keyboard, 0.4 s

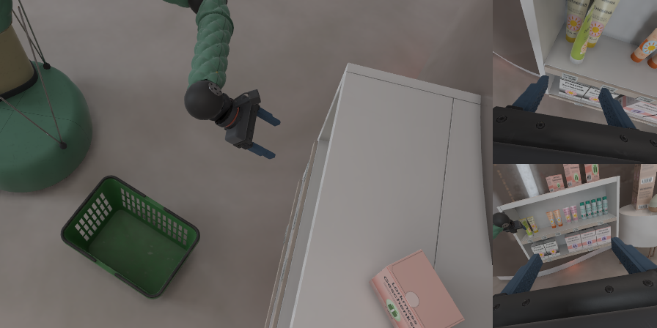R -607 1095 413, 93 11 -36, -36 -2 -93, 110. L 140 1221 622, 79 60 -12, -16 0 -99, 81. Camera 2193, 6 91 41, 100 -6 0

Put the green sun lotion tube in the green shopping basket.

L> d18 f6 s3
